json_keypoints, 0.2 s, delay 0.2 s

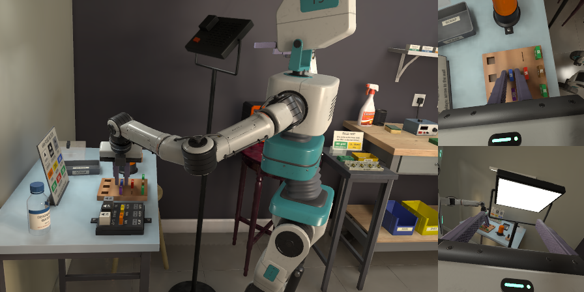R 294 -346 505, 58 81 -7, 81 -58 8, 128. L 551 343 43, 23 -35 -91, -84 -54 0, 20. Base. Camera -163 1311 597, 34 -89 -32, -92 -39 10
{"right": {"points": [223.4, -443.3, 513.0, 233.5, -303.4, 498.6, 353.5, -389.2, 510.6]}, "left": {"points": [523.0, 385.2, 151.2, 534.4, 331.9, 42.5, 567.8, 353.6, 42.7]}, "base": [0.0, 0.0, 0.000]}

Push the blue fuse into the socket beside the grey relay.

{"right": {"points": [223.3, -443.3, 513.0, 233.5, -303.4, 498.6, 353.5, -389.2, 510.6]}, "left": {"points": [523.0, 385.0, 145.7, 542.7, 337.2, 37.0, 559.5, 348.1, 37.1]}, "base": [-0.1, 0.0, 0.000]}
